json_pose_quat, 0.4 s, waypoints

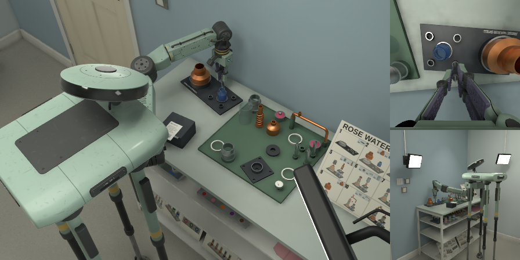R 783 186 104, 0 0 -100, 1 100 0, 11. Base. Camera -257 -909 1442, 41 53 -75, 74 -67 -7
{"arm": {"position": [0.783, 0.186, 0.104], "rotation": [0.001, -0.003, -1.000, -0.001], "gripper": 0.011}, "base": [0.000, 0.000, 0.000]}

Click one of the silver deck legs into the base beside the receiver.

{"arm": {"position": [0.783, 0.186, 0.093], "gripper": 0.000}}
